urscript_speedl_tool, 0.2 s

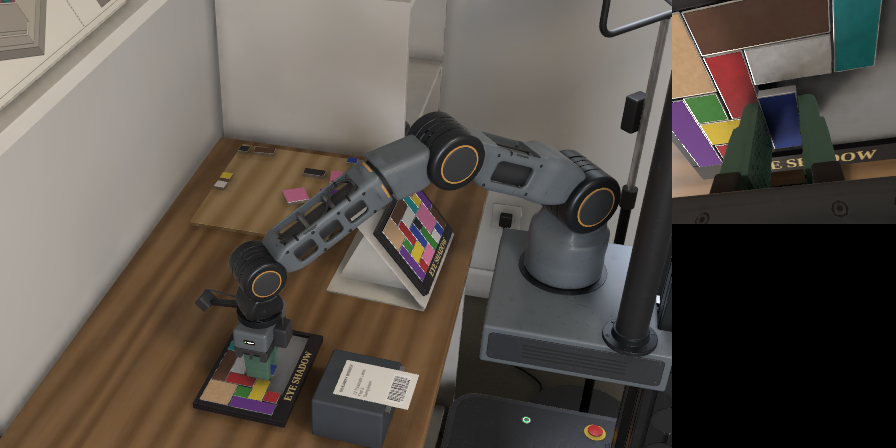R -113 1078 1162, 0 100 0, 28 0 96, 22. Base. Camera 1111, 0 57 82, 100 -1 0

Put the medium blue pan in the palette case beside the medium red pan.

speedl(in_tool([0.004, -0.002, 0.019, 0.00, 0.00, 0.00]), a=5)
rq_move(254)
set_base([0.000, 0.000, 0.00])
